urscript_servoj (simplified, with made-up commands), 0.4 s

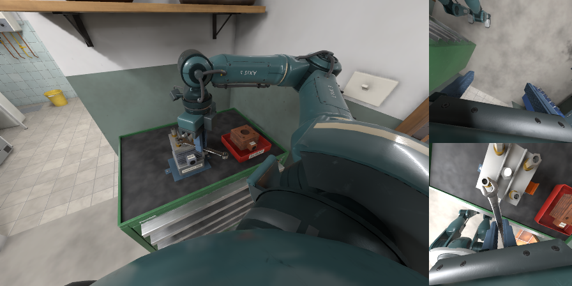R joints 111 68 -97 130 -75 95 44, 334 -257 171, 0 0 -100, 30 -95 0, 12. L joints 1 116 14 106 119 -96 21, 351 416 275, 0 0 -100, 0 100 0, 110. Torso joints 486. Base. Head -46 42. Camera 88 -60 461, 52 -53 -67, -72 -70 0
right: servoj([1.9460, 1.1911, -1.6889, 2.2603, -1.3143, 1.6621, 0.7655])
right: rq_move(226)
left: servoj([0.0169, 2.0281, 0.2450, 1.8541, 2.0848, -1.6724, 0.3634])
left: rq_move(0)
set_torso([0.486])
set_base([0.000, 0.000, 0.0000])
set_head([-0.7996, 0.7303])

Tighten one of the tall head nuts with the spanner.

right: servoj([1.9379, 1.1552, -1.6867, 2.2323, -1.3168, 1.6552, 0.7722])
right: rq_move(255)
set_base([0.000, 0.000, 0.0006])
set_head([-0.7982, 0.7300])
